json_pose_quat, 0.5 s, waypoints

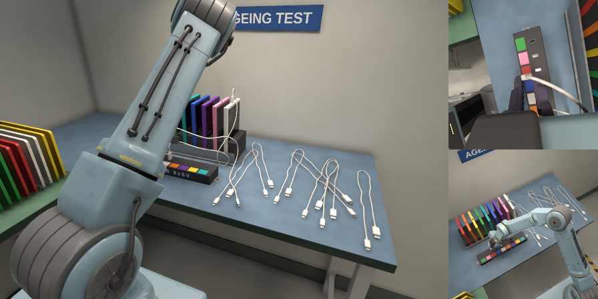R 546 288 923, -1 55 -83, 100 -4 -3, 14. Camera -77 -248 1271, 82 34 -45, 38 -92 0
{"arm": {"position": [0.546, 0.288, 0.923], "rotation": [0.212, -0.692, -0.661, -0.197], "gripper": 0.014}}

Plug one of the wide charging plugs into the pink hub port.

{"arm": {"position": [0.569, 0.324, 0.878], "rotation": [0.220, -0.671, -0.672, -0.221], "gripper": 0.000}}
